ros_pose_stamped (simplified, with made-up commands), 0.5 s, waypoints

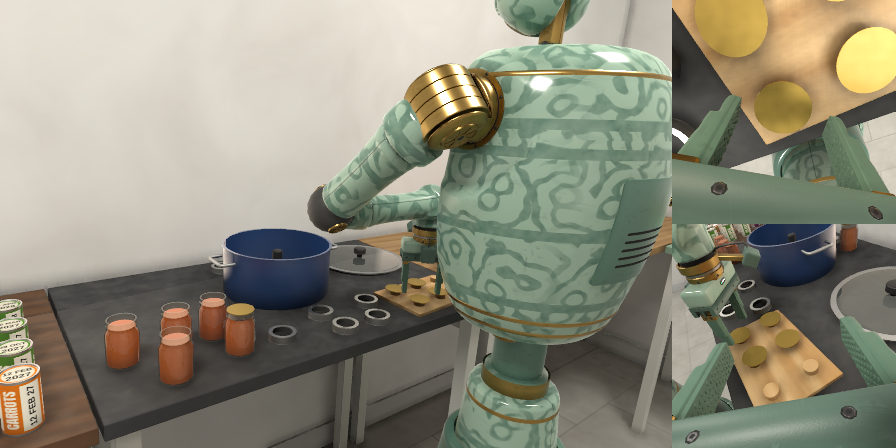R 325 -264 190, 34 89 -29, 93 -36 0, 90. L 286 -20 53, 0 0 -100, -59 -81 0, 70. Base. Camera -463 811 479, 78 -58 -25, -59 -81 6
right_pose: {position: {x: 0.3251, y: -0.2640, z: 0.1900}, orientation: {x: -0.661, y: -0.457, z: -0.491, w: 0.336}}
right_gripper: {position: 0.0900}
left_pose: {position: {x: 0.2863, y: -0.0195, z: 0.0529}, orientation: {x: -0.952, y: 0.308, z: -0.001, w: 0.001}}
left_gripper: {position: 0.0696}
base: {forward: 0.0000, left: 0.0000, turn_left: 0.000}

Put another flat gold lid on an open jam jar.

right_pose: {position: {x: 0.3253, y: -0.2635, z: 0.1905}, orientation: {x: -0.661, y: -0.457, z: -0.491, w: 0.336}}
left_pose: {position: {x: 0.2860, y: -0.0187, z: 0.0288}, orientation: {x: -0.952, y: 0.308, z: -0.001, w: 0.001}}
base: {forward: 0.0000, left: 0.0001, turn_left: 0.001}
